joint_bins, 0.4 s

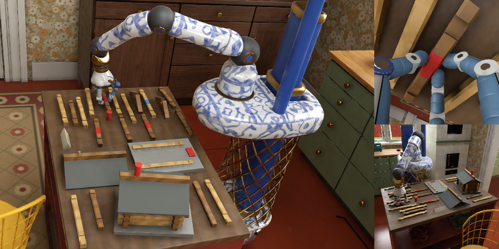R joints 7 69 -34 78 38 51 -51, 514 -254 16, -13 -1 -99, 99 2 -13, 19, tips 0 -21 146, 12 9 145, -12 9 145. Torso joints 545. Base. Camera 876 1330 1077, -36 -74 -57, -93 32 17

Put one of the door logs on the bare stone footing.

123 115 125 139 124 131 128 7 128 128 128 129 129 128 127 129 128 128 128 128 128
